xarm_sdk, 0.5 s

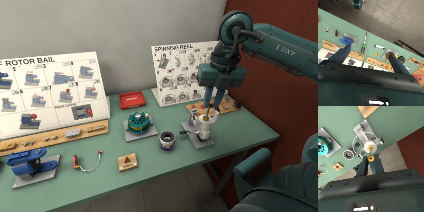R 322 -349 187, 0 0 -100, -53 -85 0, 19. L 379 365 354, 0 0 -100, 0 100 0, 110. Base. Head -29 38. Camera 105 -42 444, 69 -38 -62, -48 -88 0
right.set_servo_cartesian([322.1, -349.0, 186.8, 179.8, -0.1, -31.9])
right.set_gripper_position(145)
left.set_servo_cartesian([378.6, 365.5, 354.3, -180.0, 0.0, -180.0])
left.set_gripper_position(850)
base.move(0.0, 0.0, 0.0)
head.move(-28.9, 38.2)

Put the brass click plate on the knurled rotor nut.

right.set_servo_cartesian([328.5, -353.9, 171.1, 179.8, -0.1, -31.9])
right.set_gripper_position(76)
left.set_servo_cartesian([378.7, 365.5, 354.2, -180.0, 0.0, -180.0])
